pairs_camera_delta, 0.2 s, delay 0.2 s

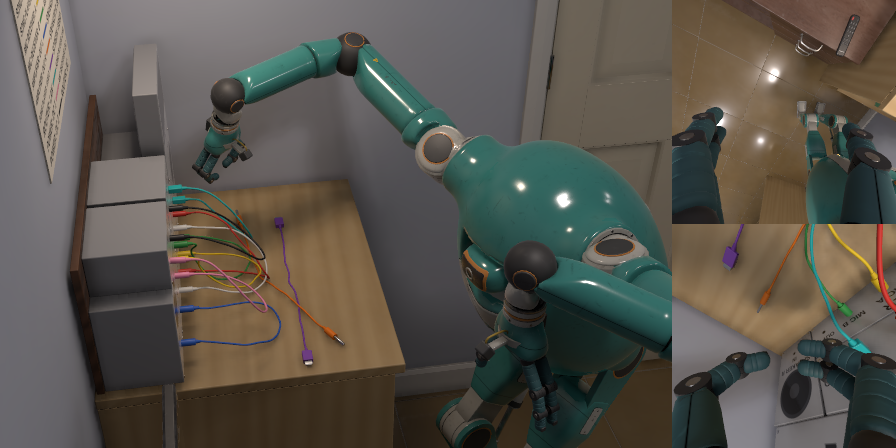R -261 -118 2114, -18 61 77, -64 52 -56, 26, tips 0 -22 129, 12 21 131, -12 21 131. L 269 249 1441, 1 81 58, -53 -49 69, 126, tips 0 75 145, 12 -74 147, -12 -74 147. Base. Camera 1305, -1 -81 -58

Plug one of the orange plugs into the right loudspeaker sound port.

R: position x=+30 y=+42 z=+70 rotation rx=-10.8 ry=+19.4 rz=+15.8 grip=+1 thumb thumb_x=+0 thumb_y=+0 thumb_z=+0 index index_x=+0 index_y=+0 index_z=+0 middle middle_x=+0 middle_y=+0 middle_z=+0 | L: position x=+0 y=+0 z=+0 | base forward=+0 left=+0 turn_left=+0.0
